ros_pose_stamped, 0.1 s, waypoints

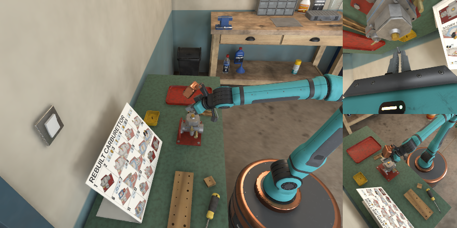R 617 69 175, 75 -18 -63, 24 97 0, 8. Camera 338 846 871, 33 -67 -66, -91 -41 -4
pose: {position: {x: 0.6174, y: 0.0686, z: 0.1754}, orientation: {x: 0.109, y: 0.896, z: -0.051, w: 0.427}}
gripper: {position: 0.0081}

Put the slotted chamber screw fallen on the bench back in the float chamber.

pose: {position: {x: 0.6153, y: 0.0697, z: 0.1601}, orientation: {x: 0.109, y: 0.896, z: -0.051, w: 0.427}}
gripper: {position: 0.0074}
